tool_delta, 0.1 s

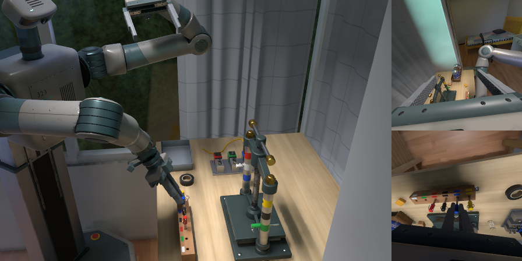R -66 879 980, 49 86 -10, 21 0 98, 12. L -123 310 1108, 31 40 -86, -95 9 -30, 128. Camera 1756, -1 52 86, 100 1 0

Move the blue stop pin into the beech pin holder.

R504500507500501500488 L500500500500500500500
